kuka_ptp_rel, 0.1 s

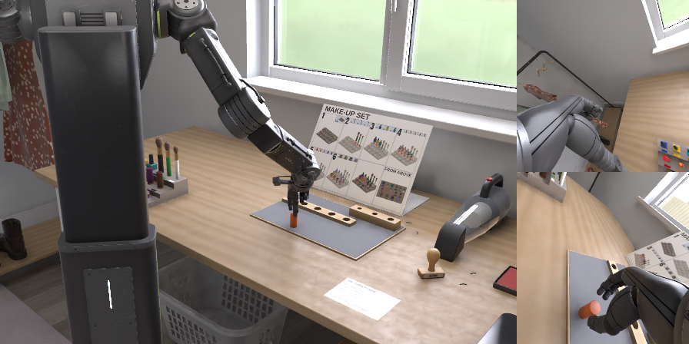R joints -52 20 36 83 97 -34 -78, 112 -511 821, 0 0 -100, 100 -5 0, 33, tips 13 16 104, 20 62 106, 6 62 105, -8 34 55, -18 33 50. L joints 130 25 -112 102 88 -68 77, 546 31 1351, 0 0 -100, -100 0 0, 81, tips 13 10 103, 18 -89 104, 3 -90 105, -11 -90 102, -24 -88 86. Torso joints 918. Base. Camera -1330 -223 1511, 92 -12 -36, -13 -99 0

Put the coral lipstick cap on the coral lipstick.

R: PTP_REL {A1 0.56, A2 -0.08, A3 -0.03, A4 -0.80, A5 0.17, A6 -0.15, A7 -0.69}
R: GRIP(32.9)
